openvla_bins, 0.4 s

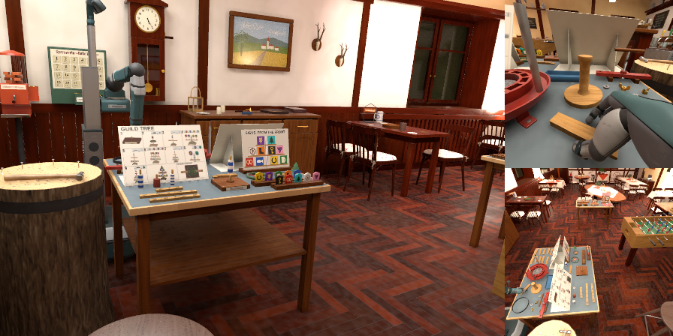R -610 -69 2274, 55 80 25, 7 25 -97, 24, tips 16 20 124, 15 74 126, 6 43 71. Base. Camera 1311, 5 -97 -25

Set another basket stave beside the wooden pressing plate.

128 123 126 128 128 128 64 127 129 128 128 128 128 128 128 129 128 128 128
